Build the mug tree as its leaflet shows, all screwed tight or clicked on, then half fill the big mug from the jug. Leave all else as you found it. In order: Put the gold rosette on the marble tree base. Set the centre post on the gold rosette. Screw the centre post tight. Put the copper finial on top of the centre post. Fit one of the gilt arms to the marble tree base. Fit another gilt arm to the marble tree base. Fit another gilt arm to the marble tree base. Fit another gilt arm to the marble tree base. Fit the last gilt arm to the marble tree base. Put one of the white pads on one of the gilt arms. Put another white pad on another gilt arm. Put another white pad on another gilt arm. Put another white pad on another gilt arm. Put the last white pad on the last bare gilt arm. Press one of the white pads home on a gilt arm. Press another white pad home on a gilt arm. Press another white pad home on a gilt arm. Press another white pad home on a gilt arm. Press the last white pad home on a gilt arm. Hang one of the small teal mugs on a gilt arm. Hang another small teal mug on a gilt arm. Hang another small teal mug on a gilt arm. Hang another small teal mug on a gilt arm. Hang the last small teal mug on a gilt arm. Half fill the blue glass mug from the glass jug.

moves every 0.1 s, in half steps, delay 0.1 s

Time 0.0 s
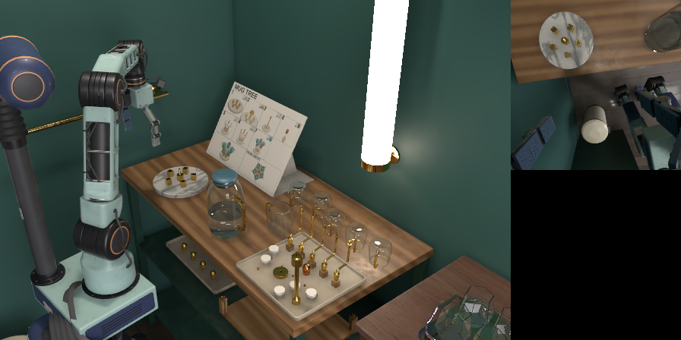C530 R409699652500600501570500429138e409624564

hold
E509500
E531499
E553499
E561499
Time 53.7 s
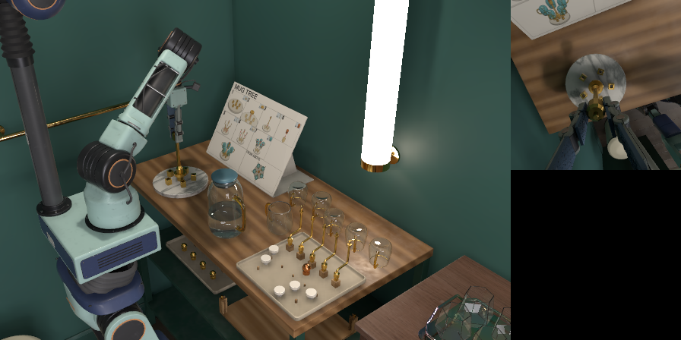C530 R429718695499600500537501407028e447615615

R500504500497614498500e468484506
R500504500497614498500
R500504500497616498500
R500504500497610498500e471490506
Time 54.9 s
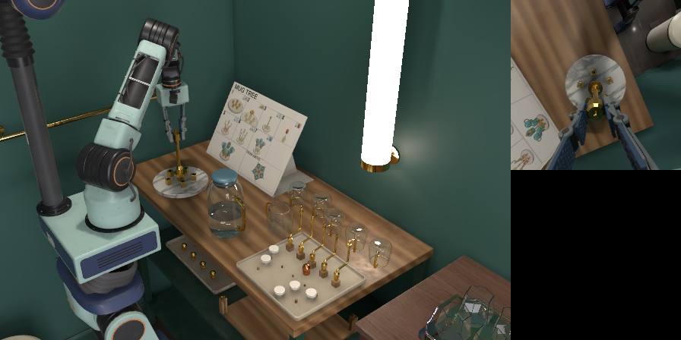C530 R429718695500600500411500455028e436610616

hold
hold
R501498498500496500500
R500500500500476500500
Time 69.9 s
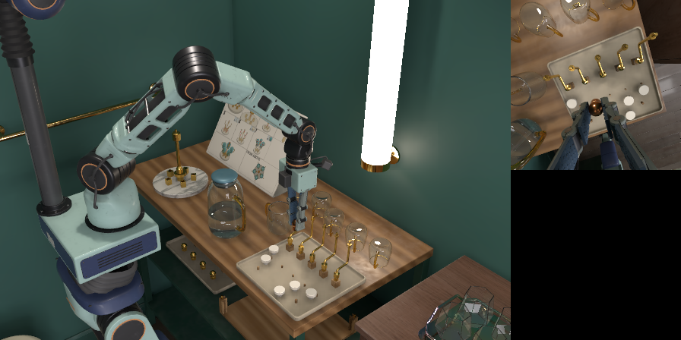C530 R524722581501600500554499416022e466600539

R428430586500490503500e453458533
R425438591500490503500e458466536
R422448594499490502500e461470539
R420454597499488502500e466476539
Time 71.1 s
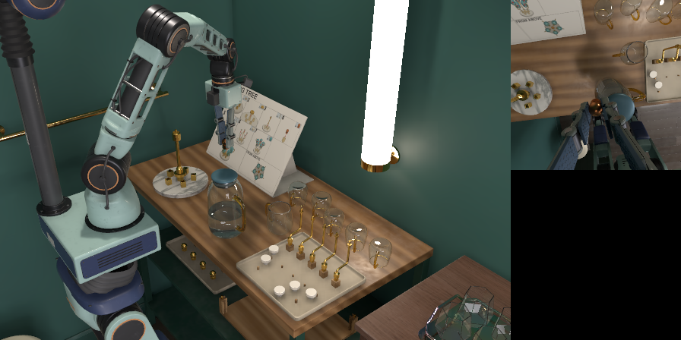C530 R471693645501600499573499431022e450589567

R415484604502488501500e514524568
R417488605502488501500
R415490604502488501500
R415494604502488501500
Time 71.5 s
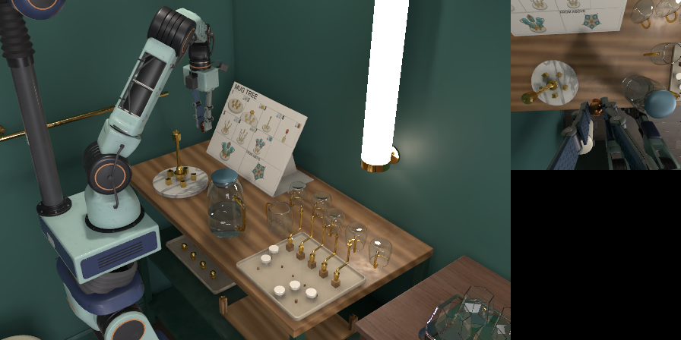C530 R453690667500600499579500438022e451595584

R415500604503488500500e494542592
R419508602503488500500e488548593
R429518589503490500500e482546584
R439528572503492500500
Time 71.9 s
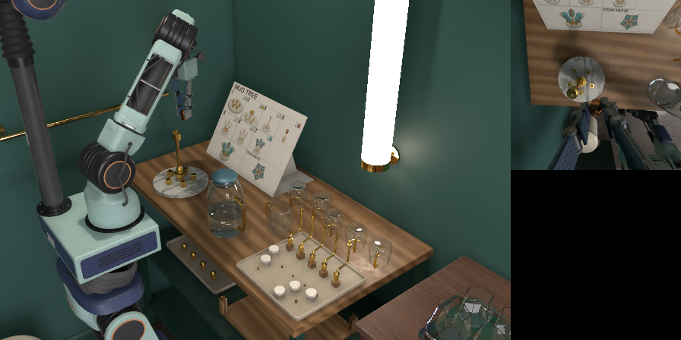C530 R437691686500600499583500444022e450603599

R461536546
R482538524502498501500
R497528508502498501500
R500518500
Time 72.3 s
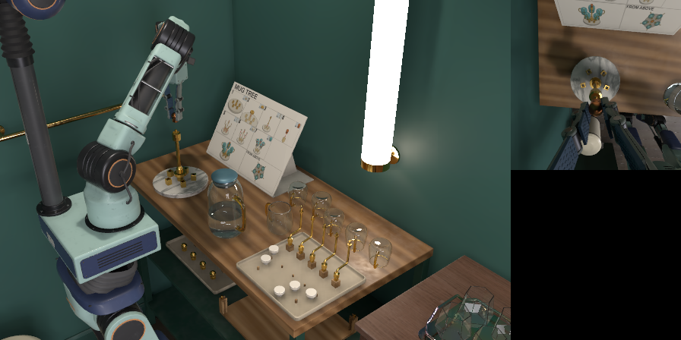C530 R429699695500600499585500447022e446610611

R501508498
hold
hold
R500500500
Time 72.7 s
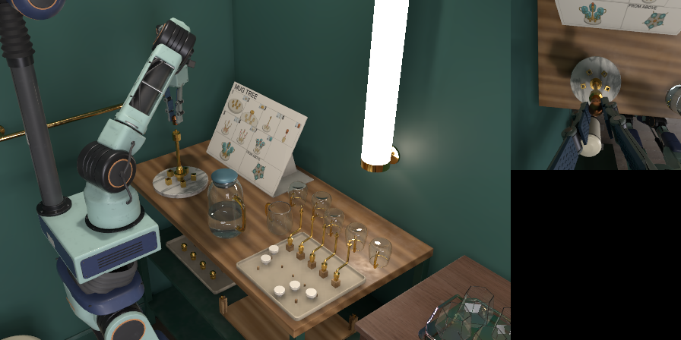C530 R429700695500600500585500447022e447611611

R500502500
R498510499
R497518498501500498500
R497522498
R498520499
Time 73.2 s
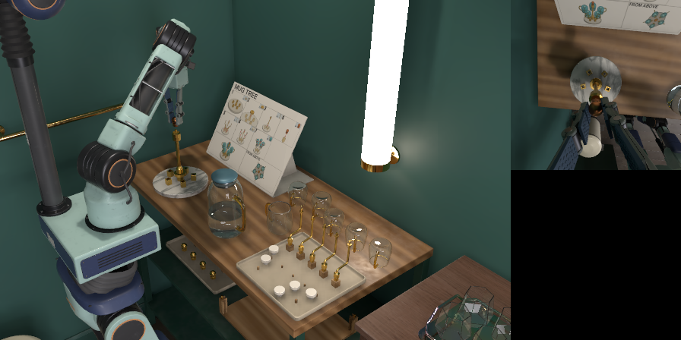C530 R429703695501600500585500447022e447611612

R500520500
R500518500
R500516500
R500514500
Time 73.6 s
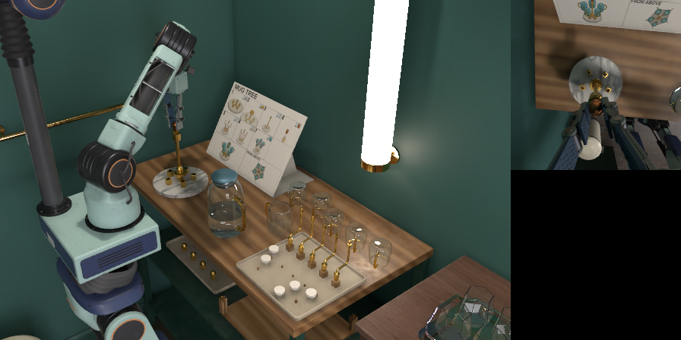C530 R429707695500600500585500447022e447612613

hold
hold
R500514500
R500522500
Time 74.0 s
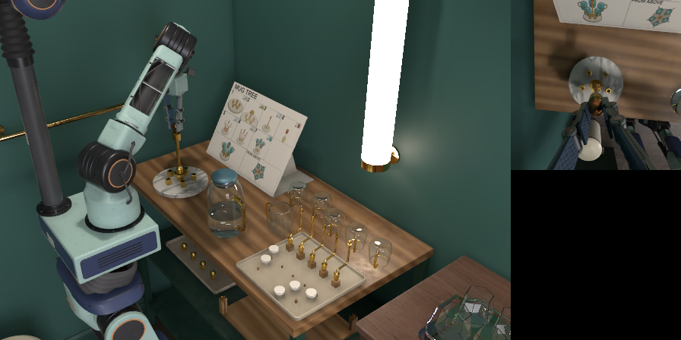C530 R429708695501600501585500447022e447612613

R500528500
R500534500
hold
hold
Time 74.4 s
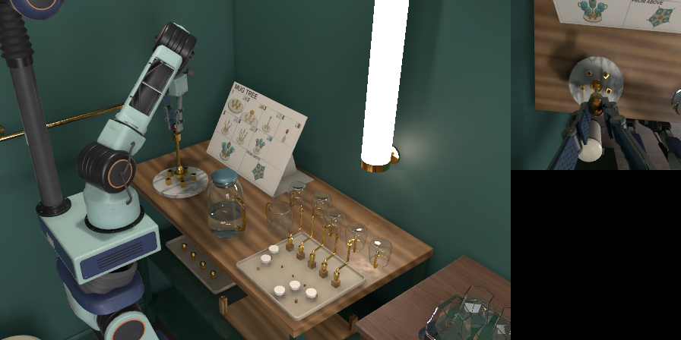C530 R429708695501600502585500447022e447612613

R500526500e509512504
R500520500
R500510500
R500502500
R500498500
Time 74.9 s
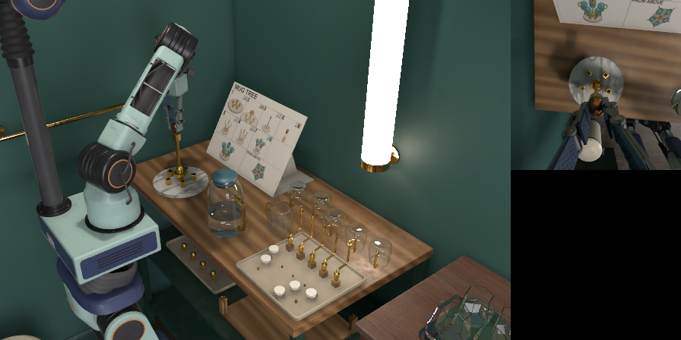C530 R429708695501600501585500447022e448612612

R500494500
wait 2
R500496500
R500500500498500499516
hold
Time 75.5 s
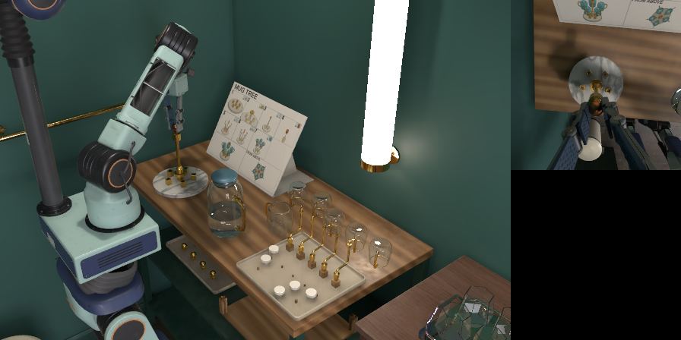C530 R429708695501600501585500447022e448612612

hold
hold
hold
hold
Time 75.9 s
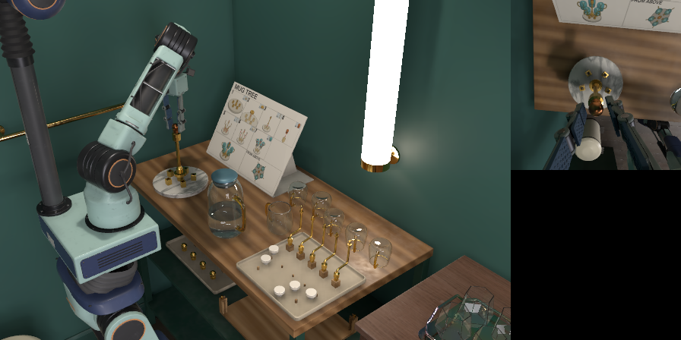C530 R429708695501600500585499447038e447613613

R500488500
R501472498
R509458492
R521456478500502500486
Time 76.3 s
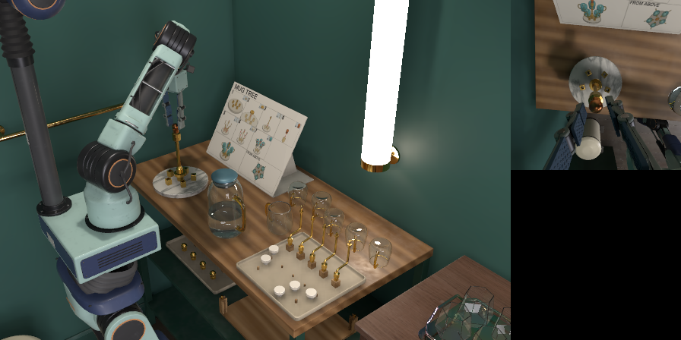C530 R429704695501600500585499447038e447611612

R545464456500504500500
R566476435499506502500e530464433
R584488418499506502500e537466420
R594498408499506502500e532466414
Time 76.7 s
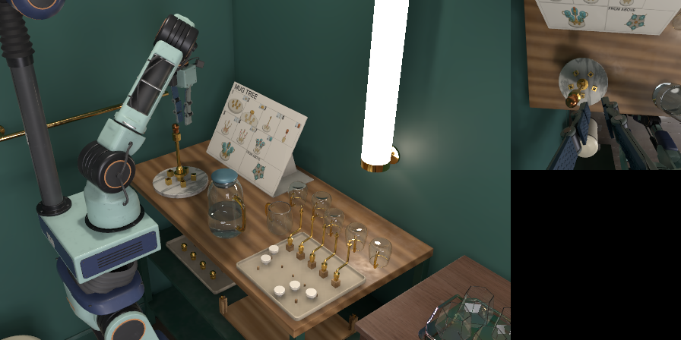C530 R440697684501600501583500444024e450604602

R594504403499508502500e523470415
R596508404499508502500e520474420
R596512404497508500500e515480426
R596516404497508500500e514486431
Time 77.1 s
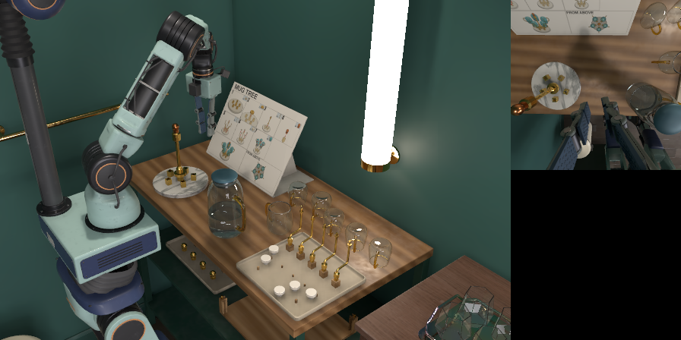C530 R464699661500600500580500439024e457596579

R596516404497508500500
R596514404497508500500
R595514406499506502500
R596516404499506502500e517504443
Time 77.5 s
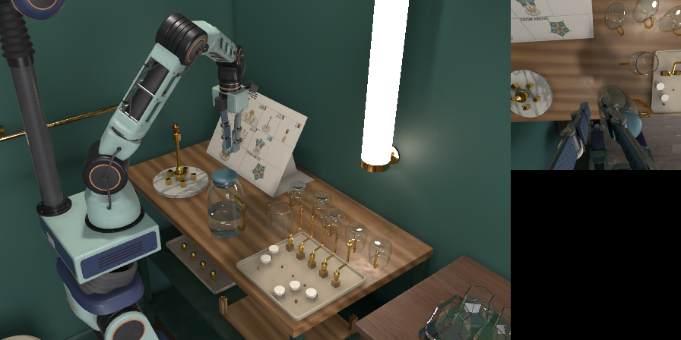C530 R482701643499600500576500436024e458595568

R596516404497508500500e521510446
R597516407498508499500e521512451
R595516409498508499500e522514454
R595516406498508499500
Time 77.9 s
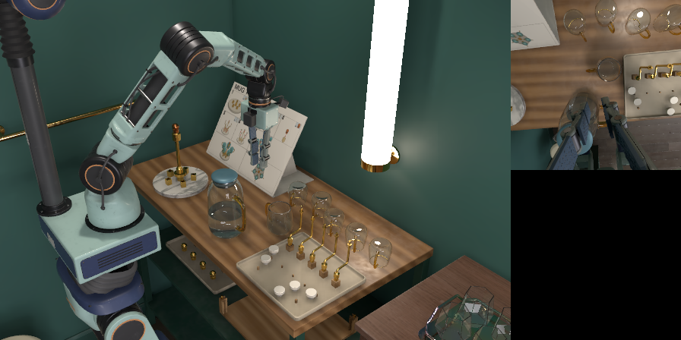C530 R503705622498600499573501432024e463596556

R596516404498508499500
R596516404497508500500
R595518406499506502500e534534461
R596520407500506500500e537540457
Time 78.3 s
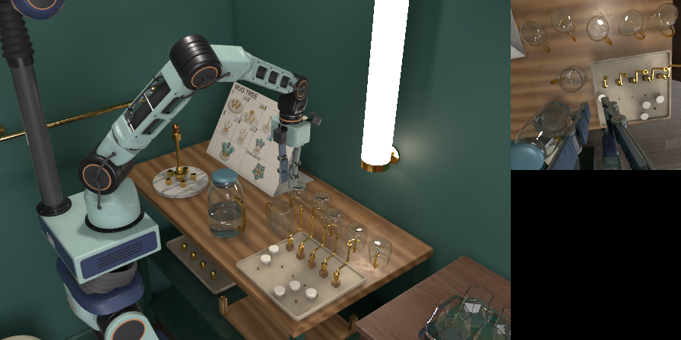C530 R527709599497600499568501427024e471603545

R594524408498508499500e536544465
R590528413498508499500e536548472
R583534419498506499500e535550476
R567536433498504499500e532546484
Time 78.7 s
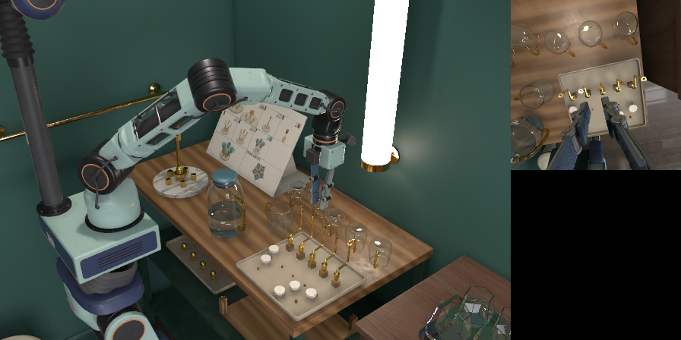C530 R547715579496600498564501424024e479614538

R549534454498504499500e524536491
R530532473e519528494
R514526488
R505518496
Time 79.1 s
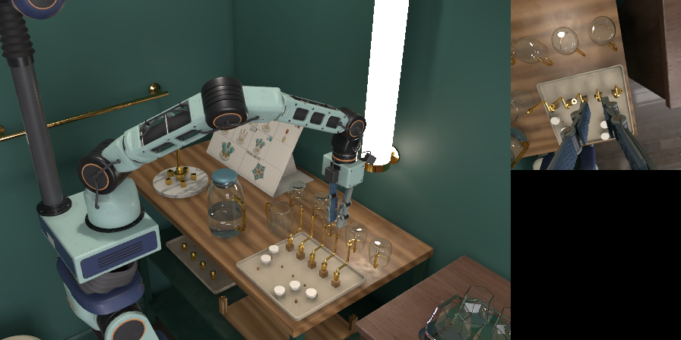C530 R554722572496600498563501422024e484621536

hold
hold
hold
R500508500498502499500
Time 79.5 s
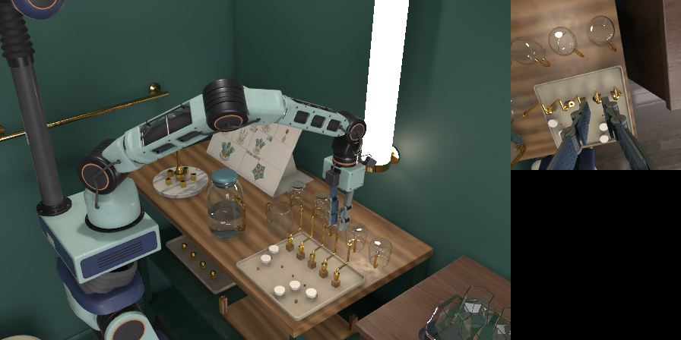C530 R555723572497600498563500422024e484622536

R500520500
R499532502500504500500
R500540500
R500538500500502500500
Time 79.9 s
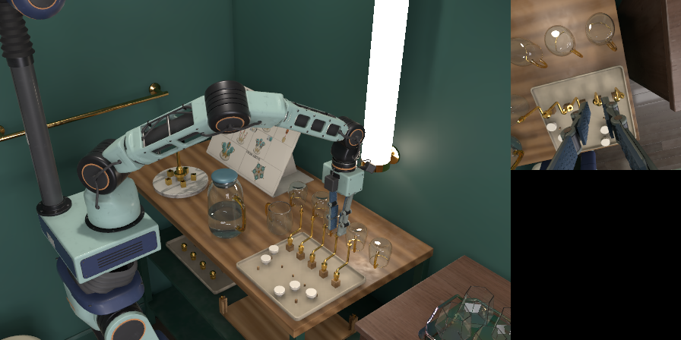C530 R554728572497600497561500421024e485623537

R500530500
R500522500
R500512500
R500504500
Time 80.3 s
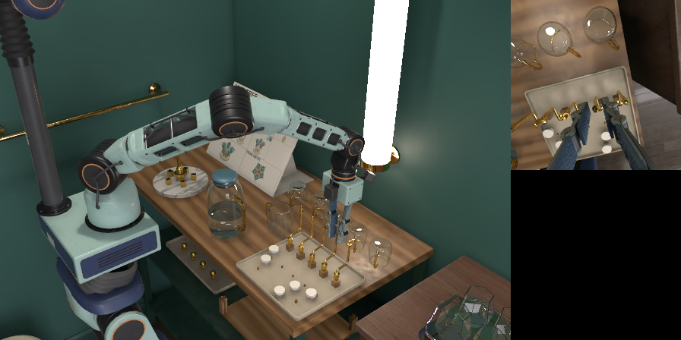C530 R555734572497600497561500421024e487626537

hold
R500500500500500500476
hold
hold
hold
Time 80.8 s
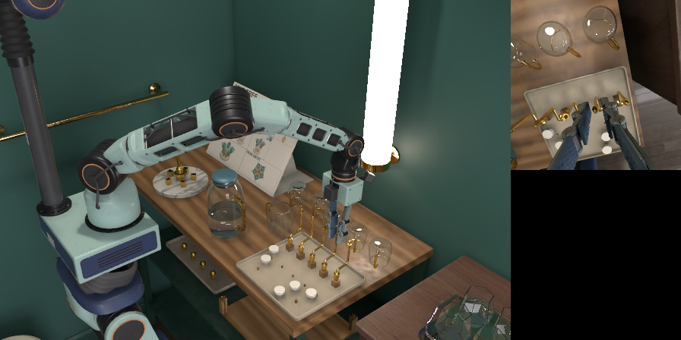C530 R555734572497600497561500421012e487626537

hold
R500500500
hold
hold
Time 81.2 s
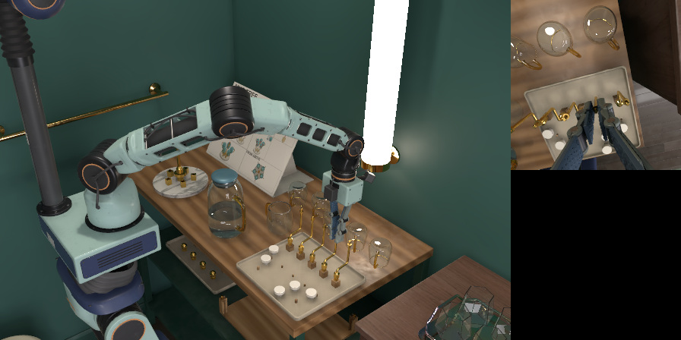C530 R555734572497600497561500421009e487626537

hold
hold
R500488500
R502470501
R502442501
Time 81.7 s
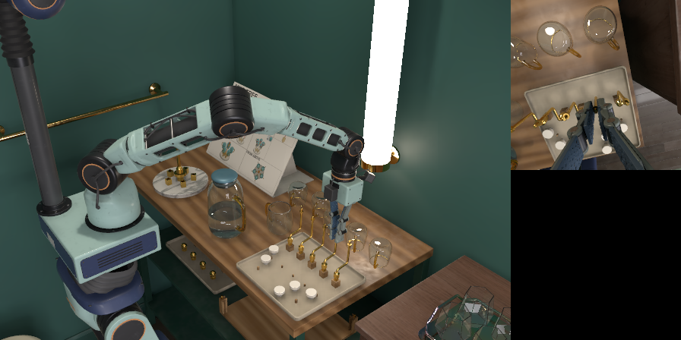C530 R555733572497600497561500421009e486625537

R503420502e481470496
R503402502e477468498
R503396502
R496402509500498500500
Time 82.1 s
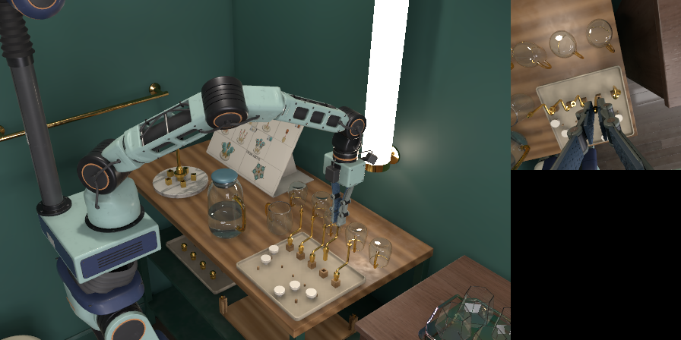C530 R555715572497600498561500421009e481618537

R486414519500494500500
R468436533502486501500
R451454549502480501500
R431458563500474500500e464458508
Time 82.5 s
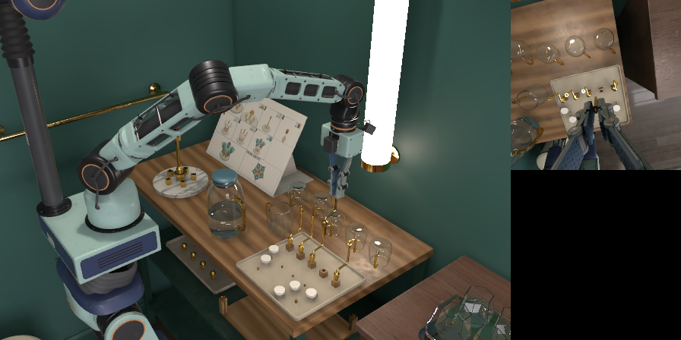C530 R550698578497600498566500425009e475609540

R418454576500470500500
R413450580502468501500
R411448583502468504500
R411448583502466504500e464466521
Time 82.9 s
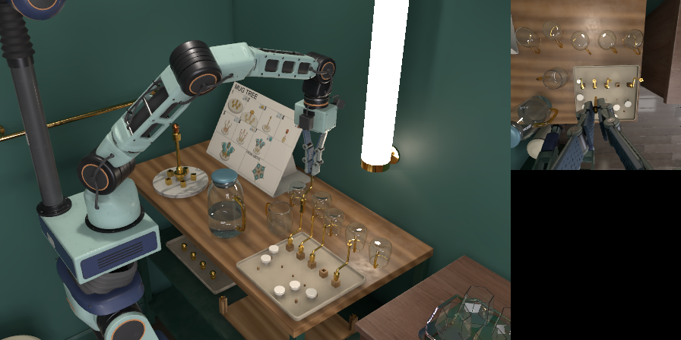C530 R533688594499600498582500442009e465599543

R409450585502466501500e464470521
R412452584502466501500
R411452586502466501500
R409454585502466501500
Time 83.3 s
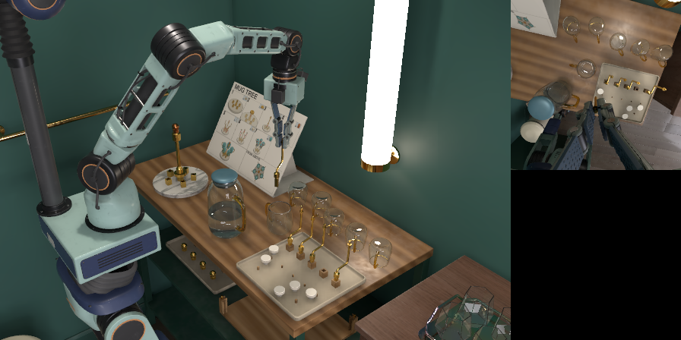C530 R515678610499600498592500462009e458594547

R408458586502466501500e481486528
R407464588502466501500
R408470586502466501500
R407474588502464501500
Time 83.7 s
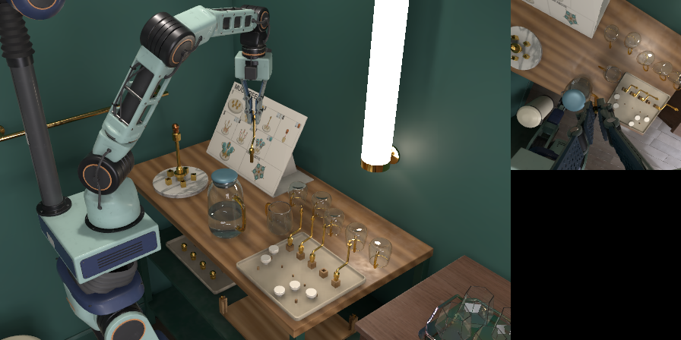C530 R495669629499600498599501487009e453590554

R406478590502464501500e507508545
R406484590502464501500
R405488591502464501500
R405494591502464501500
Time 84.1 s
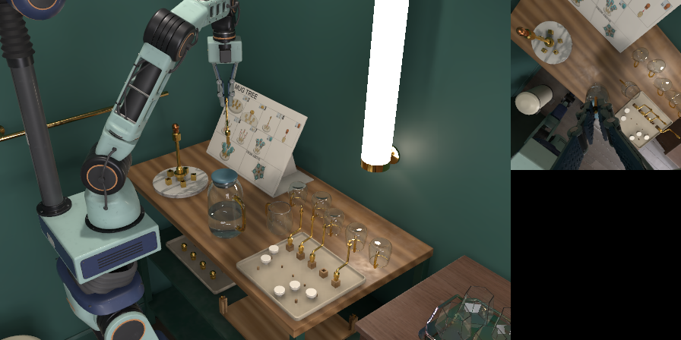C530 R474664648499600498599501514009e453591564

R405498591502464501500
R405504591503464500500e506528579
R402508592503464500500e501532586
R405510591502464501500e490536590
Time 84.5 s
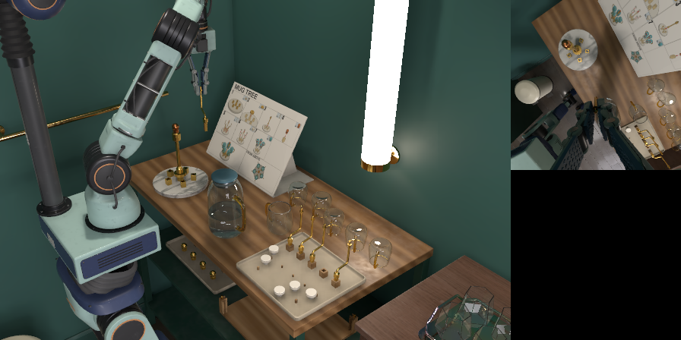C530 R451664670500600499590501544009e454597586

R405512591502464501500e478540596
R404512593503464500500e468544596
R406510590503464500500e457548595
R412510581503466500500
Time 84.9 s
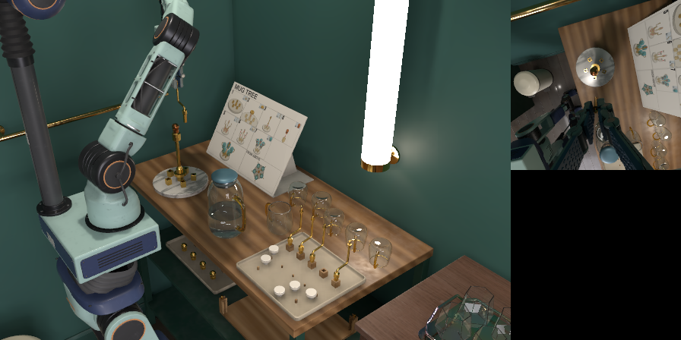C530 R432666688500600499577501564009e449605603

R425510571503472500500
R442512554503478500500
R459522539503484500500
R475548524502490501500
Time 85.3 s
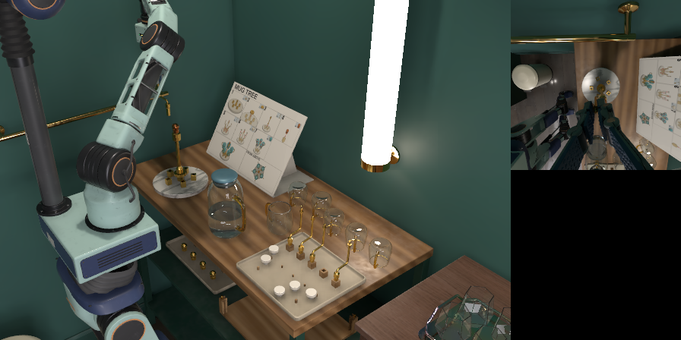C530 R414669704500600499560500580009e435616622

R485576514502494501500
R494598508e528526506
R499608502e532530507
R500608500e530530507
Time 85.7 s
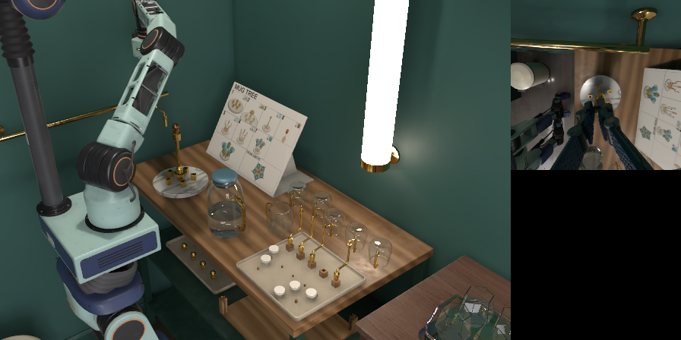C530 R411687707500600500557500582009e439621624

R501608498e524532511
R500602500
R500594500
R500572500
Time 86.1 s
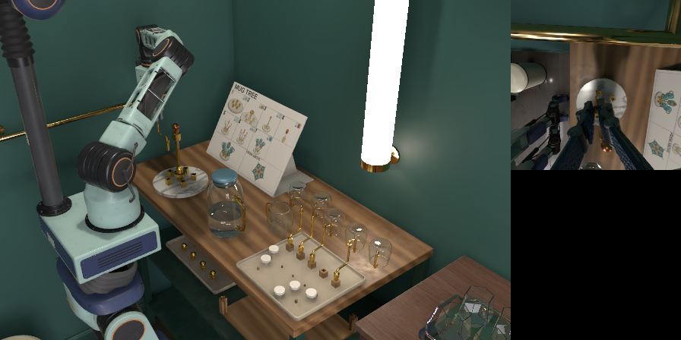C530 R411710707500600500557500582009e443628626

R498552499
R500532500
R500520500
hold
